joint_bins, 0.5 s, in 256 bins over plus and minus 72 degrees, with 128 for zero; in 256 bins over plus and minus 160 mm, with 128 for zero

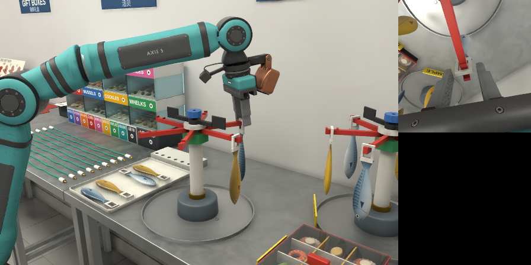R joints 21 14 67 2 92 -12, 764 -266 255, 13 -2 -99, 15 99 0, 36. Base. Camera 239 -1063 528, 42 85 -31, 89 -45 -3

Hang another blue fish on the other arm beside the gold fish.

120 114 138 123 130 168 85 128 128 128
